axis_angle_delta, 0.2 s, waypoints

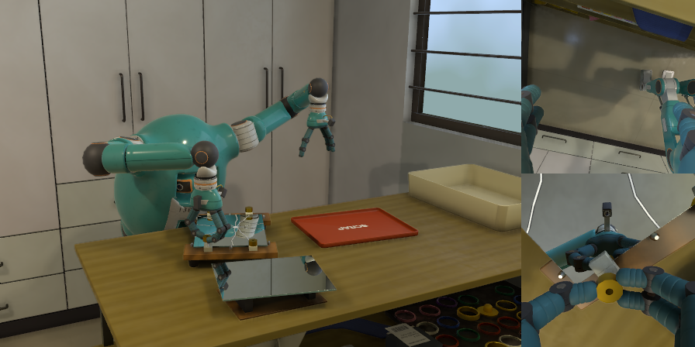R 587 -241 74, 1 0 -100, 93 38 1, 15, tips 0 -17 129, 12 15 130, -12 15 131. L 270 450 171, -1 0 -100, 0 -100 0, 126, tips 0 75 145, 12 -74 147, -12 -74 147. Base. Camera 1816 -1011 640, -77 59 -26, 61 79 0

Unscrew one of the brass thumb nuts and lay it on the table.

right position: 0.0 0.0 0.0; rotation: -0.33 0.30 0.90 0.1; gripper: 0.1; thumb: 0.0 0.4 -0.1; index: 0.0 -0.5 -0.3; middle: 0.0 -0.6 -0.4
left position: 0.0 0.0 0.0
base: 0.0 0.0 0.0
